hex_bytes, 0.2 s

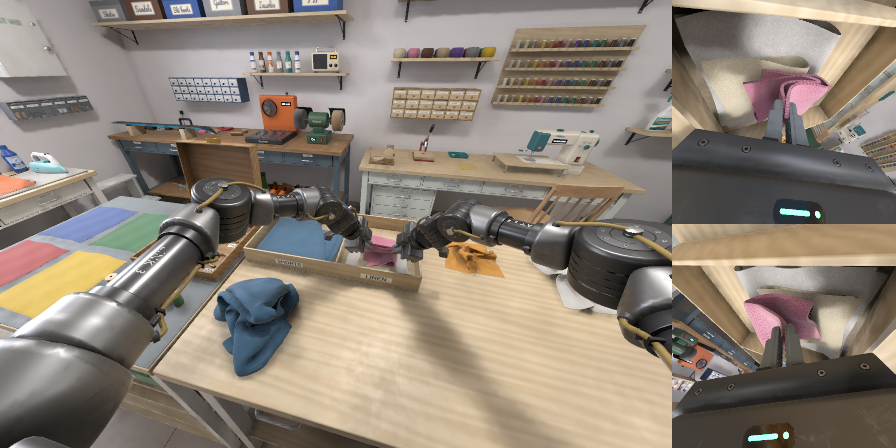R 203 506 578, -29 79 54, -19 51 -84, 6. L 114 505 599, 50 78 36, 20 -51 84, 6. Base. Camera 1451, 0 57 82, 100 0 0

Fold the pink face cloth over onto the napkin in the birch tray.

81A8778147877EF841EEB80878882186B8007D0EEA800800800
